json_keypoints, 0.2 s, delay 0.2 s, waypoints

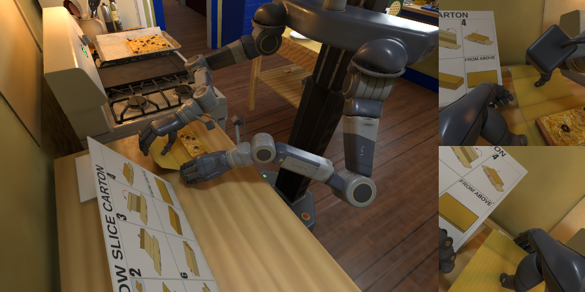R 630 -83 961, 50 -1 -87, 87 -2 50, 46, tips 15 17 124, 21 79 125, 4 78 125, -13 78 121, -28 84 109. L 540 16 926, 19 -61 -77, -97 0 -24, 70, tips 16 -4 124, 21 -89 126, 4 -90 125, -12 -90 122, -27 -90 109. Base. Camera 756 466 1499, -41 -59 -69, -83 55 2
{"right": {"points": [570.4, -81.2, 1065.4, 601.2, -82.1, 944.8, 658.8, -83.6, 977.8], "thumb": [14.9, 16.9, 124.4], "index": [20.8, 79.0, 125.3], "middle": [4.1, 77.6, 125.3], "ring": [-12.5, 77.8, 121.4], "little": [-27.9, 83.6, 108.9]}, "left": {"points": [517.2, 89.2, 1018.8, 496.1, 16.3, 915.5, 583.8, 16.1, 937.2], "thumb": [15.7, -4.2, 124.4], "index": [21.0, -89.5, 125.6], "middle": [4.1, -89.6, 125.3], "ring": [-12.3, -89.9, 121.6], "little": [-27.3, -89.9, 108.9]}, "base": [0.0, 0.0, 0.000]}

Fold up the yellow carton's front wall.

{"right": {"points": [537.5, -78.2, 1043.6, 581.1, -79.4, 927.0, 634.5, -80.9, 965.6], "thumb": [14.3, 16.2, 124.8], "index": [20.8, 76.0, 125.3], "middle": [3.9, 77.5, 124.7], "ring": [-12.5, 77.6, 121.4], "little": [-26.7, 74.3, 109.9]}, "left": {"points": [517.5, 87.3, 1012.0, 497.4, 15.3, 907.7, 585.2, 14.7, 930.7], "thumb": [6.6, -3.4, 123.1], "index": [20.9, -89.7, 125.6], "middle": [4.1, -89.5, 125.3], "ring": [-12.4, -90.3, 121.6], "little": [-27.5, -91.2, 108.7]}, "base": [-0.3, -0.1, 0.000]}
